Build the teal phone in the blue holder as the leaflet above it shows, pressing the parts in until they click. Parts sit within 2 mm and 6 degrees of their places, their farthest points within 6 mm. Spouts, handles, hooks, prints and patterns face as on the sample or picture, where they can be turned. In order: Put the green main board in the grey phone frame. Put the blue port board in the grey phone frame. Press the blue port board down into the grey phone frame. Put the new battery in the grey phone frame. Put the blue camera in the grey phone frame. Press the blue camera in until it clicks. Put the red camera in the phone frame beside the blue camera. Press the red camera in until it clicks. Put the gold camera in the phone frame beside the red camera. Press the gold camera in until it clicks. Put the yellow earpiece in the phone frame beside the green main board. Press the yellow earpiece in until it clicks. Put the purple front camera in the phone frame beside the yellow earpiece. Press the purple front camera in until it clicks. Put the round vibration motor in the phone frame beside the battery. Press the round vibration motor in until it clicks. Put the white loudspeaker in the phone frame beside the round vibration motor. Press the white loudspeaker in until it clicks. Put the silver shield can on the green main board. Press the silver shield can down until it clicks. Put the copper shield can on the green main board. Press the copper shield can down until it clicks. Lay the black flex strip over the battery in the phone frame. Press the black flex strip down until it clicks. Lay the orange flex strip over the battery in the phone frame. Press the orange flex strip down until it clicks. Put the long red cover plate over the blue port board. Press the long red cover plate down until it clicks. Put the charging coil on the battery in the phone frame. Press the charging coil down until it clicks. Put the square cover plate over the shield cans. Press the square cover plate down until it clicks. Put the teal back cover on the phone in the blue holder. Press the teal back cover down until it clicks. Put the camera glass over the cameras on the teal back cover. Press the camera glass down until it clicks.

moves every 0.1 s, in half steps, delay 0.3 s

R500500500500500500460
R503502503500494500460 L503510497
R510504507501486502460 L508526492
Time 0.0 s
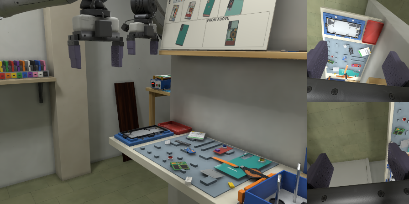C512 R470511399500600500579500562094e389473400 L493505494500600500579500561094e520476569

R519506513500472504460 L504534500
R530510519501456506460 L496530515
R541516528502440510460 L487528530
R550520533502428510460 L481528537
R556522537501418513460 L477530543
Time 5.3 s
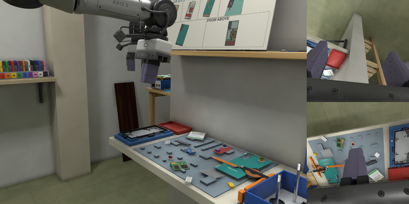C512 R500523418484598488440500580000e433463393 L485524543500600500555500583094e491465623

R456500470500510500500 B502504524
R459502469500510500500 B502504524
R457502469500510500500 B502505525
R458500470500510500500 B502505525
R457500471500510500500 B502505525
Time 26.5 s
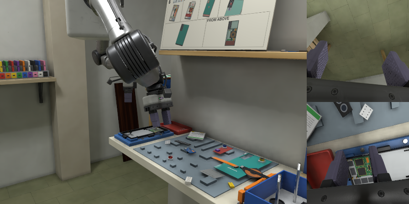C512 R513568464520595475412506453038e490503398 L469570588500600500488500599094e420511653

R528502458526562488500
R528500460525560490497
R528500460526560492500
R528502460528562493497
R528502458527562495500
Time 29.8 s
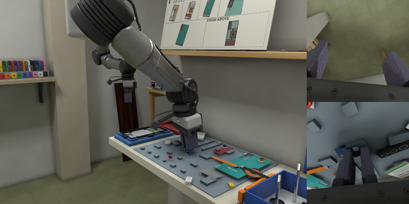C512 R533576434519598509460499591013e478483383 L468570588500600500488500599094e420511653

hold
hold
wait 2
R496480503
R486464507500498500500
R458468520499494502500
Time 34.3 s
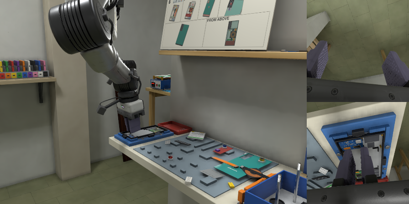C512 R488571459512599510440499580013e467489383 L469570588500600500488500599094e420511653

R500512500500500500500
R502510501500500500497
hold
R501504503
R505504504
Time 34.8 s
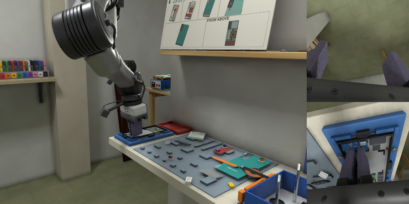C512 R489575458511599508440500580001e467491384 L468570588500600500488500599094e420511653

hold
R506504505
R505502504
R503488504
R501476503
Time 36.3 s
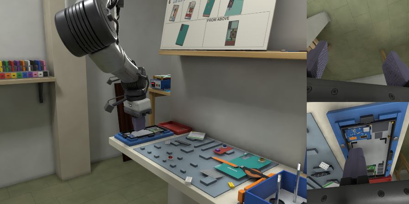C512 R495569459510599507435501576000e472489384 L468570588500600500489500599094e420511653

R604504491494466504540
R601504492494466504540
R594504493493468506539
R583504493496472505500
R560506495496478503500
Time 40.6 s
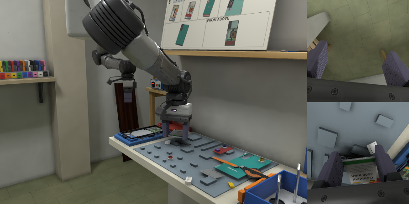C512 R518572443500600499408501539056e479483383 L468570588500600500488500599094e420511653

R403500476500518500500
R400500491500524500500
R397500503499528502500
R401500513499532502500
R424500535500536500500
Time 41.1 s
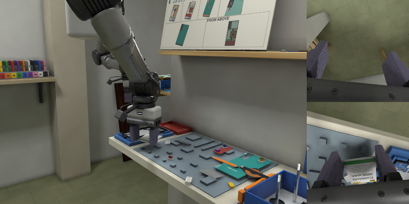C512 R491572433500600500414500550056e471469377 L468570588500600500488500599094e420511653

R455500558500534500500
R503500574500526500500
R545500579500516500500
R561500573502510501500e520574529
R558500565502508501500e525568532
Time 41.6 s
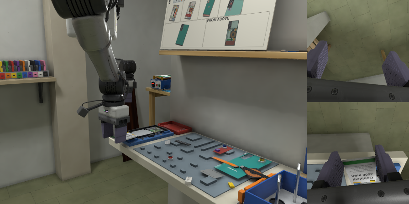C512 R472572443500600499433500574056e467478379 L468570588500600500488500599094e420511653

R541502548500506500500e518554528
R527504532501504498500
R513504515
hold
hold
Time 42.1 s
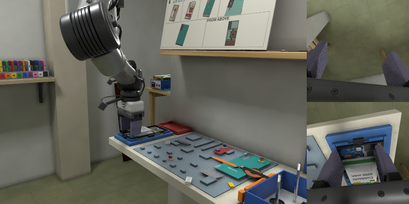C512 R485572460500600500439500579056e471494386 L469570588500600500488500599094e420511653

hold
R498504499499500502500
R498506499499498502500
R500506500
R500506500
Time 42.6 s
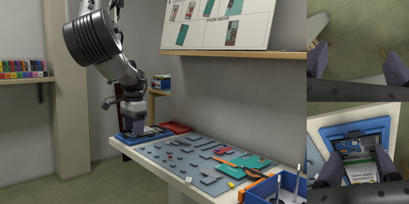C512 R486573461500600500440500580056e471495387 L468570588500600500488500599094e420511653

hold
R500500500500500500504
R500500500
R500498500
R500488500
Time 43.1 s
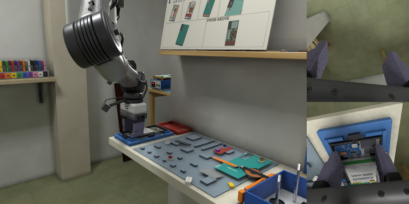C512 R486574461499600500439500579056e471496387 L468570588500600500488500599094e420511653

R500480500
R500484500
hold
hold
hold
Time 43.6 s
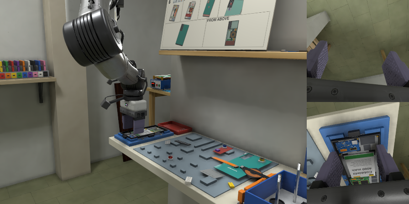C512 R486571461499600500439500579060e472495386 L468570588500600500488500599094e420511653

R515490496504498500500
R536480490508494497497
R565484480514486493500
R590494474522482491500
R602498471526480488497
R605498470525480485500
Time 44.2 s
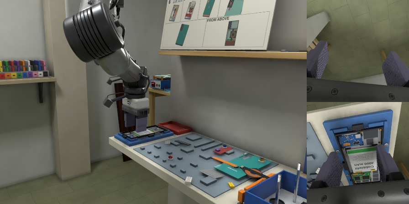C512 R491568459501600504436497577059e474489384 L468570588500600500488500599094e420511653

R604500471523480484497
R604500471523480484500
R602498471523480484497
R603498469524480482500
R605498470523480480497
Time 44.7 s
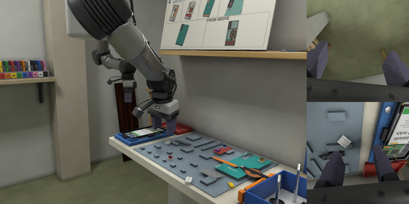C512 R519568451510596527422490562051e478479381 L468570588500600500489500599094e420511653

R604498471521480479500
R600498472520482481497
R592498474520484481500
R571498480517488483497
R548498487510490489500
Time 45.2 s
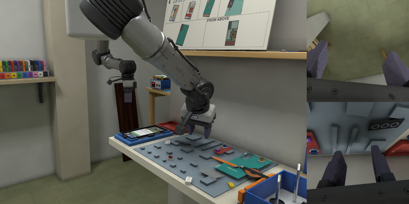C512 R548568443519585549411494544042e484482384 L468570588500600500489500599094e420511653

R523500493505494494497
hold
R498500499500500500497
hold
R500500500498500499497
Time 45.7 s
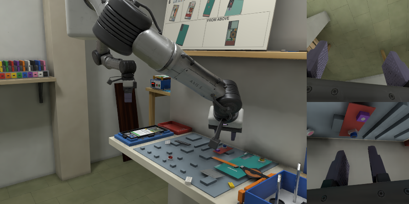C512 R562567439522577560407499536036e487488387 L469570588500600500489500599094e420511653

hold
R499500502500500500497
hold
R500500500500500500497
hold
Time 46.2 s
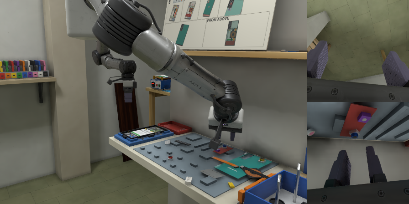C512 R562567439523577560407500536027e487488387 L468570588500600500488500599094e420511653

R500500500500500500496
hold
hold
hold
hold
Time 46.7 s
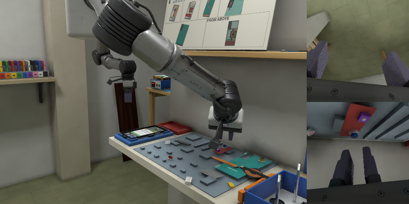C512 R562567439523577560407500536020e487488387 L468570588500600500488500599094e420511653

hold
hold
R500510500500502500500
R498520499501504498500
R498524499501504498500
R500522500
R500514500
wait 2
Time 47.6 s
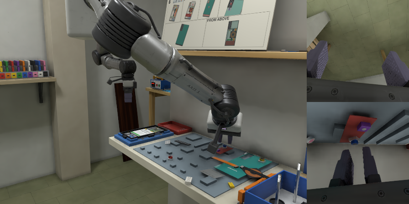C512 R562571439525576560408500538020e487491389 L468570588500600500488500599094e420511653

R500500500500500500497
hold
hold
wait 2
R500500500500500500497
hold
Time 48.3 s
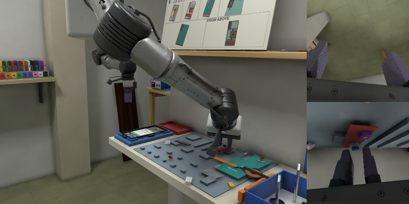C512 R562572439525576560407500538017e487492389 L468570588500600500488500599094e420511653

R500500500500500500497
hold
R500500500500500500497
hold
hold
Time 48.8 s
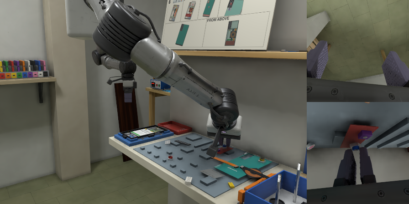C512 R562572439525576560407500538011e487492389 L468570588500600500488500599094e420511653

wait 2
R496482503500502500500
R487466509500506500500
R462472524496514503500
R439486540494522504500
R438494544496524503500
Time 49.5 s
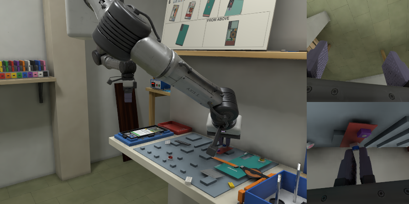C512 R561570439526576559408500539010e485488387 L468570588500600500488500599094e420511653

R446498539499522502500
R450500536499520502500
R447500537499520502500
R444500540499520502500
R440502543499522502500
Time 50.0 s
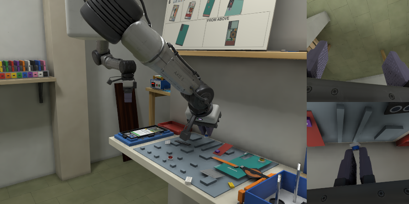C512 R547567449534579551417500556010e481482383 L469570588500600500488500599094e420511653

R434502546497528501500e433552511
R425500551498532499500
R422500554501532498500
R423500552502530496500
R424500553502530496500
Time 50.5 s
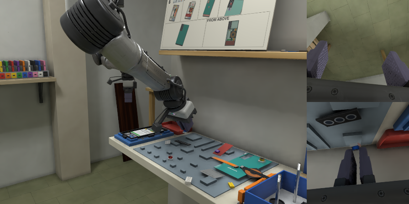C512 R530567461544580541432500573010e465493385 L469570588500600500488500599094e420511653

R425500551502530496500
R435502545502526496500
R451506534502520496500
R470512521502512496500
R483518512501506498500
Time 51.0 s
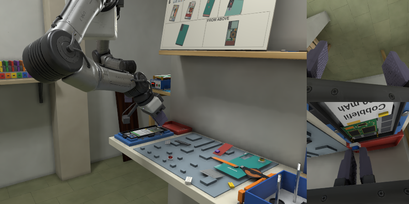C512 R509567475556578528455500590010e439509397 L468570588500600500488500599094e420511653

R493514506
hold
R500500500
hold
hold
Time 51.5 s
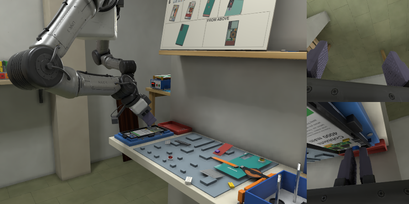C512 R503570480559577524463500593010e431513404 L468570588500600500488500599094e420511653

R497504501
R496506500498498499500
R496508500
hold
R500502500
R504504502501500498508
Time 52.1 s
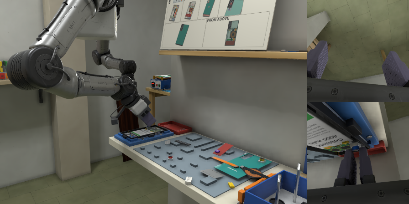C512 R502570480559577524462501593010e430513404 L468570588500600500488500599094e420511653

hold
hold
hold
hold
L500500500
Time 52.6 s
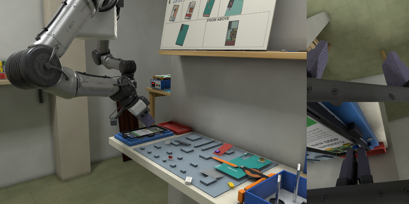C512 R502571480560577524462501593006e430513404 L468570588500600500489500599094e420511653

R500496500
R500486500
R500480500
R500486500
hold
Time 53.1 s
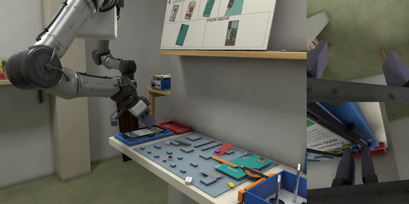C512 R502570480560576524462501593014e430513404 L468570588500600500488500599094e420511653

hold
R500502500499500502486
R498504499496500514500
R496506498490502526500
R497510496484502539500
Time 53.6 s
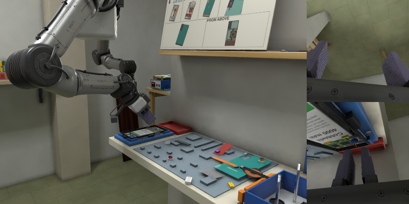C512 R502568480560577524462501593014e430513403 L468570588500600500488500599094e420511653

R495512497481500551500
R493510497478500556500e577538520
R493508497478500556500
R493506497482500547500
R494506499488500534500
